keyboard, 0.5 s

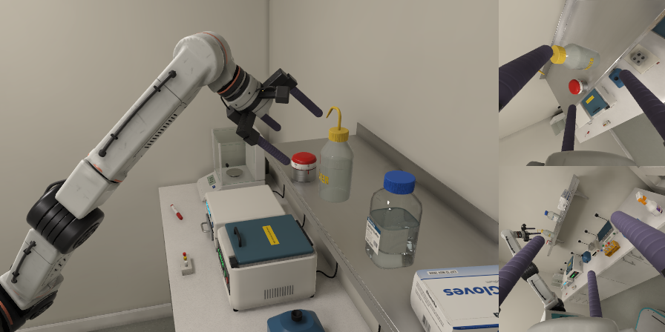R -454 567 105, 93 7 35, 32 26 -91, 116. L 82 325 847, 69 68 25, -27 57 -78, 116. Camera 2014, -1 43 90, 100 2 0

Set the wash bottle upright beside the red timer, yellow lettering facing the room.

esc
